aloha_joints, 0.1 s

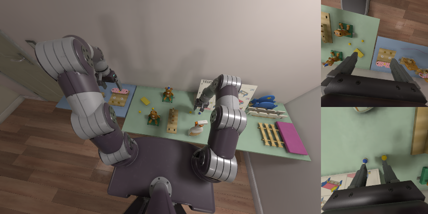R joints 8 60 16 79 1 25 -9, 505 -248 103, 0 1 -100, 0 100 1, 45. L joints 28 19 11 96 0 53 -28, 419 375 383, 0 0 -100, 0 100 0, 94. Torso joints 808. Base. Camera 10 10 910, 50 7 -86, 14 -99 0
[0.481, 0.340, 0.200, 1.671, 0.002, 0.931, -0.482, 1.00, 0.137, 1.051, 0.277, 1.370, 0.017, 0.444, -0.156, 0.48, 0.808, 0.000, 0.000, 0.000]

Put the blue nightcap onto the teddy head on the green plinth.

[0.481, 0.340, 0.201, 1.671, 0.001, 0.931, -0.482, 1.00, 0.205, 1.149, 0.255, 1.271, 0.004, 0.457, -0.220, 0.48, 0.808, 0.000, 0.000, 0.000]
